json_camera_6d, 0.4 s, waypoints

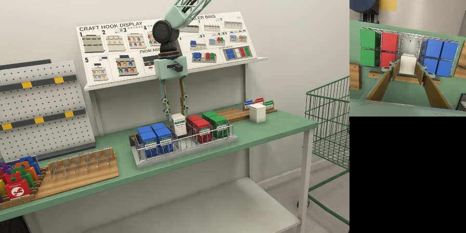R 8 -12 931, 12 94 32, -94 21 -27, 55. Base. Camera 425, -12 -94 -32
{"arm": {"position": [0.008, -0.012, 0.931], "rotation": [0.317, 0.264, -0.911, -0.941, 0.212, -0.265], "gripper": 0.055}, "base": [0.000, 0.000, 0.000]}

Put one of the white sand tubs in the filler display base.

{"arm": {"position": [0.010, 0.002, 0.936], "rotation": [0.315, 0.264, -0.911, -0.941, 0.211, -0.264], "gripper": 0.043}, "base": [0.000, 0.000, 0.000]}
